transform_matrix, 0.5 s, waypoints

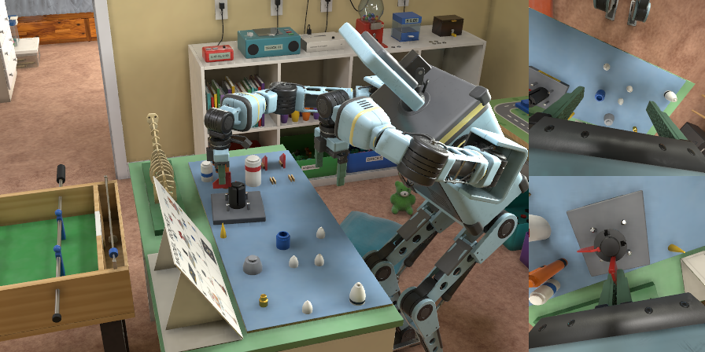R 664 -268 128, 0 0 -100, 31 95 0, 3. L 455 45 261, 0 0 -100, 0 100 0, 110. Base. Camera 1272 1357 1096, -37 -79 -48, -91 42 0
right matrix: -0.949 0.314 -0.004 0.664 0.314 0.949 0.002 -0.268 0.005 0.000 -1.000 0.128; gripper: 0.003
left matrix: -1.000 0.000 0.000 0.455 0.000 1.000 -0.001 0.045 0.000 -0.001 -1.000 0.261; gripper: 0.110
base: 0.000 0.000 0.000

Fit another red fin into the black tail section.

right matrix: -0.950 0.314 -0.004 0.664 0.314 0.950 0.002 -0.268 0.005 0.000 -1.000 0.098; gripper: 0.000
